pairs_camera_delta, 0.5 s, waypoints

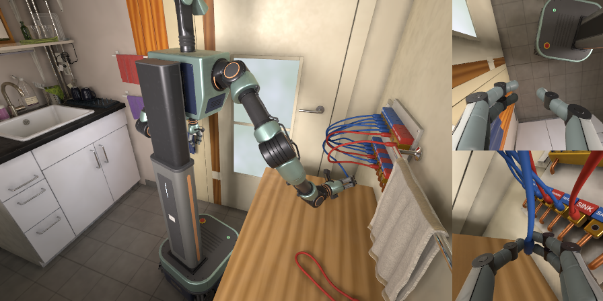R 550 133 1023, 86 -23 45, 41 -19 -89, 8, tips 0 -12 144, 12 12 146, -12 14 146. L -208 -47 1538, 2 86 51, -54 44 -72, 29, tips 0 24 146, 12 -23 147, -12 -23 146. Base. Camera 1523, -2 -86 -51

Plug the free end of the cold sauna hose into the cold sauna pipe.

R: position x=-21 y=-2 z=-62 rotation rx=-19.5 ry=+12.0 rz=-19.8 grip=-8 thumb thumb_x=+0 thumb_y=+33 thumb_z=-21 index index_x=+0 index_y=-26 index_z=-14 middle middle_x=+0 middle_y=-29 middle_z=-15 | L: position x=+0 y=+0 z=+0 rotation rx=-0.1 ry=+0.0 rz=+0.0 grip=-1 thumb thumb_x=+0 thumb_y=+0 thumb_z=+0 index index_x=+0 index_y=+0 index_z=+0 middle middle_x=+0 middle_y=+0 middle_z=+0 | base forward=+0 left=+0 turn_left=+0.0
